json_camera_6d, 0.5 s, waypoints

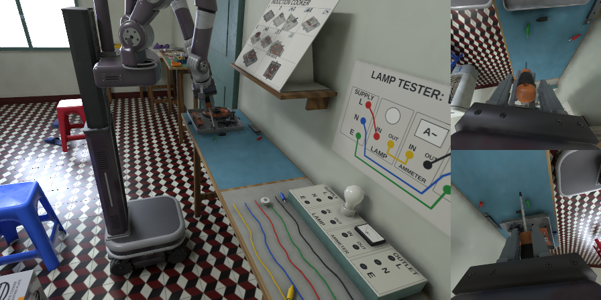R -74 -199 1193, 14 60 79, -97 23 0, 26. L -89 -258 1201, 23 97 6, 97 -23 0, 54. Base. Camera 603, 5 -87 -49
{"right": {"position": [-0.074, -0.199, 1.193], "rotation": [0.186, 0.768, -0.613, -0.972, 0.235, -0.001], "gripper": 0.026}, "left": {"position": [-0.089, -0.258, 1.201], "rotation": [-0.009, -0.058, 0.998, 0.972, -0.234, -0.004], "gripper": 0.054}, "base": [0.000, 0.000, 0.000]}

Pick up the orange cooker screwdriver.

{"right": {"position": [-0.074, -0.199, 1.193], "rotation": [0.187, 0.768, -0.613, -0.972, 0.235, -0.001], "gripper": 0.016}, "left": {"position": [-0.085, -0.241, 1.201], "rotation": [-0.008, -0.055, 0.998, 0.971, -0.239, -0.005], "gripper": 0.054}, "base": [0.000, 0.000, 0.000]}
